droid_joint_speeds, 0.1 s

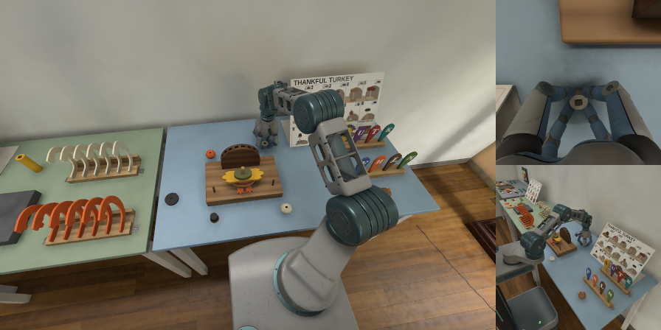R joints 52 -66 56 67 0 57 -32, 646 -13 19, 0 0 -100, 70 71 0, 26, tips 0 -22 157, 22 0 157, 0 24 158, -23 0 157. Torso joints 579. Base. Head -7 54. Camera 12 154 741, 58 -8 -81, -13 -99 0

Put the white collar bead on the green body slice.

[0.01, -0.02, -0.05, 0.02, 0.00, 0.03, 0.01, 0.93, 0.000, 0.000, 0.000, 0.000, 0.000, 0.000, 0.000, 0.000, 0.000, 0.000, 0.000, 0.000, 0.001, 0.000, 0.000, 0.00, 0.00, 0.00]
